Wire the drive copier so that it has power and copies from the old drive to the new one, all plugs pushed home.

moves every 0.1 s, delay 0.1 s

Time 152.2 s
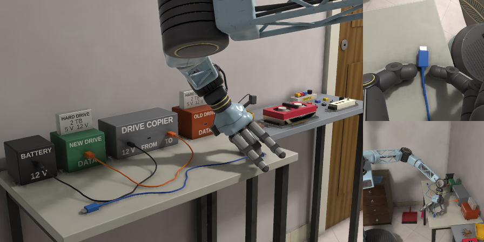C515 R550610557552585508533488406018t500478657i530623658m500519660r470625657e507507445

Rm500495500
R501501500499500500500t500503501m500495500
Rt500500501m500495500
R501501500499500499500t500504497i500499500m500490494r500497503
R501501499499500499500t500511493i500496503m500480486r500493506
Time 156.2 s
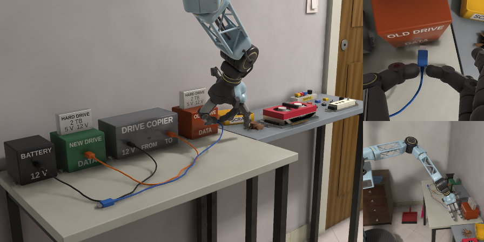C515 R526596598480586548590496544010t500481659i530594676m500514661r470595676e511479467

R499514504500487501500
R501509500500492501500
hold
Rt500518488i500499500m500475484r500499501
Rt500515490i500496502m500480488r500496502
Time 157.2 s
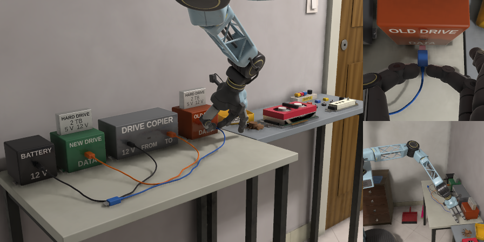C515 R525601600471586543581498559010t500481658i530592678m500514661r470591678e513486473

R498498504
R498499504500499500500
R498501502
R499501502
R499500502t500509495i500501499m500485491r500501499
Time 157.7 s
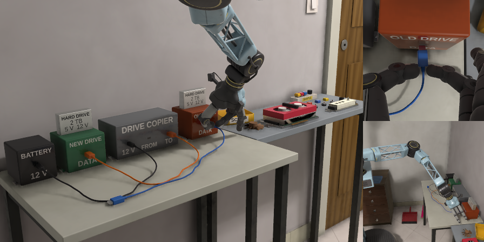C515 R524600602470586542579499561010t500481658i530593677m500515662r470594677e514486475

hold
R499500501
Rt500511493i500501500m500481488
Rt500513492m500478486
R499500501t500515491m500476483
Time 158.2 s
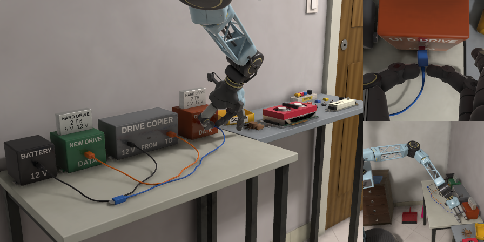C515 R524600602470586542579499561010t500482658i530594676m500515662r470595676e514486476

Rt500516490m500473481
Rt500518488m500470478
hold
R501500498
R502500497t500518489
hold
R502500498t500515491i500498501m500475483r500498501
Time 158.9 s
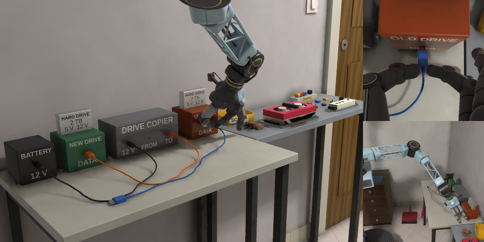C515 R524600602470586542579499561010t500482658i530594676m500515662r470595676e514486475

Rt500511493i500494502m500480487r500494502
Rt500509495i500496502m500485490r500495502
Ri500499500r500499500
Ri500502499r500502499
hold
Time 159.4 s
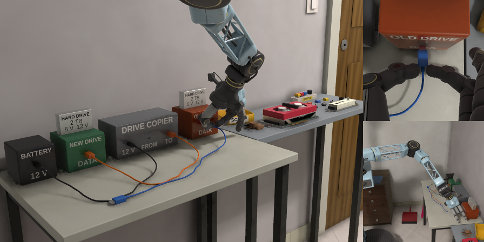C515 R524600601470586542579499561010t500481658i530591678m500514661r470591678e514486475

R502500499i500503499m500485491r500503499
hold
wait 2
R501501500
hold
R501501501
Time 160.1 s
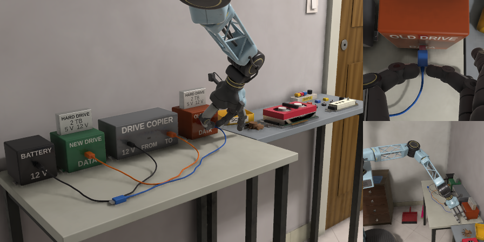C515 R524600601470586542579499561010t500481658i530594677m500514661r470594676e514486475

R500500501
R499500501e501505502
R499500501e501505502
R499500501e501505502
R499500502e501505502
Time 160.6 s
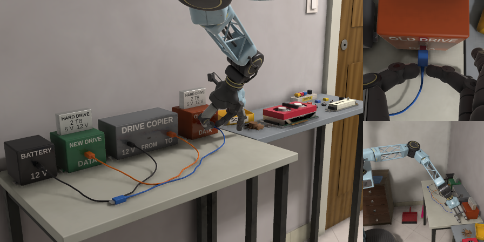C515 R524600602470586542579499561010t500481658i530594677m500514661r470594676e514486475

hold
Rt500511493m500483489
Rt500513492i500501500m500480487r500501500
Rt500515491m500477485
Rt500517489m500473481
R500500501t500519488m500471479
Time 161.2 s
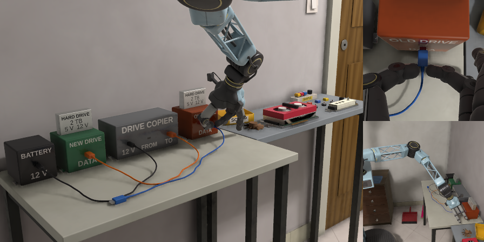C515 R523600602470586542579499561010t500481658i530595676m500514661r470595676e514487475

R499500501
R498500502
R498500503t500519487r500499500
R497500504
R497500504
